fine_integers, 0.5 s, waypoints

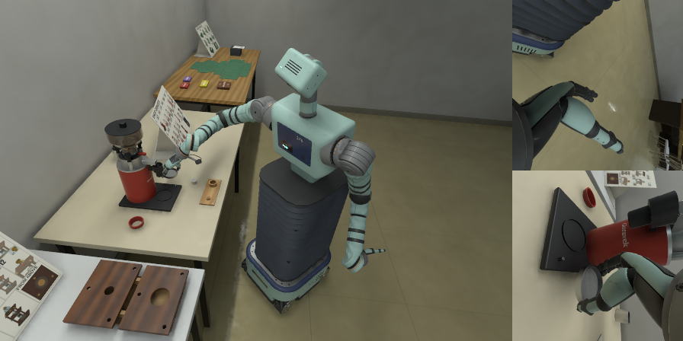R 475 -433 795, 0 -43 -91, 100 1 0, 64, tips 13 3 105, 17 81 107, 3 79 105. L -130 396 583, -89 44 7, 31 49 82, 81, tips 13 10 103, 18 -89 104, 3 -90 105. Base. Camera 837 597 1633, -52 -59 -62, -77 63 5
47486,-43321,79462,19662,19886,-4395,6408,1296,318,10454,1748,8104,10668,306,7868,10495,-13021,39574,58267,3954,-15645,-11249,8060,1270,1034,10331,1782,-8904,10426,347,-8954,10525,0,0,0

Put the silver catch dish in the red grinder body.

49259,-32089,78318,18922,20569,-4156,4955,1287,1851,10452,1732,7508,10786,340,7018,10435,-13033,39586,58278,3882,-15696,-11215,8060,1268,1034,10331,1783,-8904,10426,347,-8953,10525,-98,-25,-1
